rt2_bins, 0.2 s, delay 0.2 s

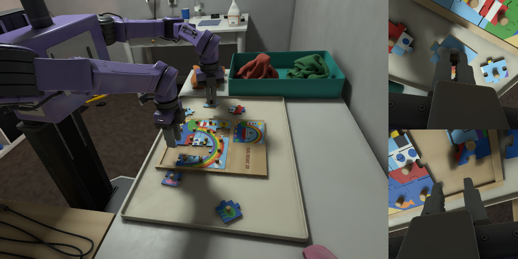R 455 -70 62, 0 1 -100, -8 -100 -1, 30. L 518 169 76, -1 0 -100, -92 -38 0, 11. Base. Camera 740 -616 534, -29 76 -58, 95 29 -10

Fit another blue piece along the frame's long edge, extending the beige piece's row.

0 132 112 127 127 127 163 174 140 108 127 129 129 205 238 128 128 128
